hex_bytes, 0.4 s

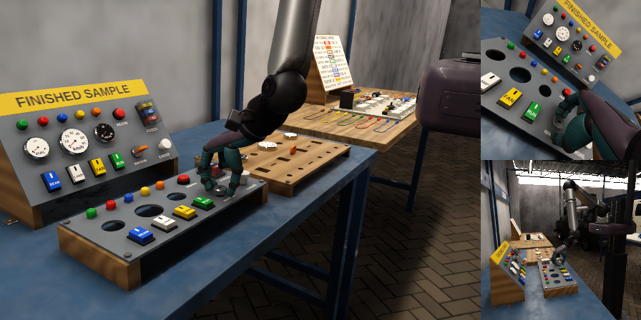R -29 301 691, -2 100 2, -81 -3 58, 33, tips 14 23 124, 24 70 125, 6 70 125, -10 42 57, -22 41 52. Base. Camera 335, 1 33 94, 100 -4 0

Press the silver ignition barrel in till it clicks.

7F18DD77F8497FE7E49DB80C8047FF8008008008008008008017FB82E80A7F3833800800800
